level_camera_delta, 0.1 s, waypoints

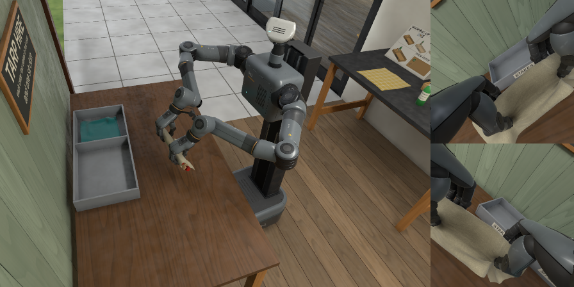R -169 973 1051, 1 100 -5, -86 -2 -50, 10, tips 16 29 123, 25 63 126, 6 49 123, -13 48 121. L -102 975 924, -3 100 6, 92 1 38, 19, tips 17 -21 124, 25 -59 126, 6 -54 125, -13 -55 120. Base. Camera 1129, 5 69 72, 100 -7 0

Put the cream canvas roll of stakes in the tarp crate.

R495503499500500499490t502516495i499484495m500499500r500500500 L496503498500500499485t501479495i499513496m500506497r500500500 B593497460
